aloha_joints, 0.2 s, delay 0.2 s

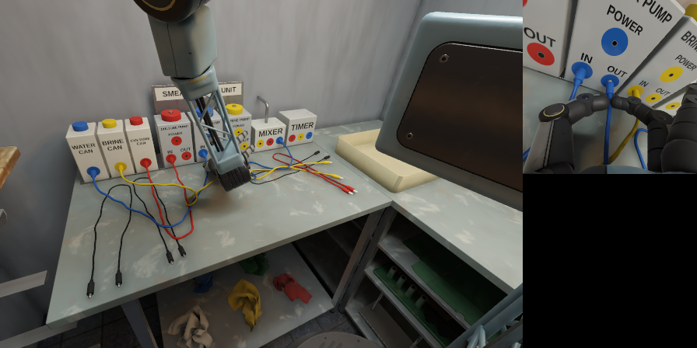R joints -24 93 -20 93 42 -60 83, 811 -67 845, 85 -41 -34, -26 -87 42, 1, tips 0 -13 159, 30 124 157, 0 11 161, -30 124 157. Torso joints 801. Camera 119 391 1332, 59 -58 -56, -67 -74 7
[-0.424, 1.624, -0.340, 1.627, 0.733, -1.055, 1.456, 0.01, 0.000, -0.013, 0.159, 0.030, 0.124, 0.157, 0.000, 0.011, 0.161, -0.030, 0.124, 0.157, 0.801]

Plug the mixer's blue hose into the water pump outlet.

[-0.406, 1.626, -0.350, 1.587, 0.731, -1.027, 1.431, 0.00, 0.000, -0.008, 0.156, 0.030, 0.121, 0.160, 0.000, 0.003, 0.157, -0.030, 0.119, 0.162, 0.801]
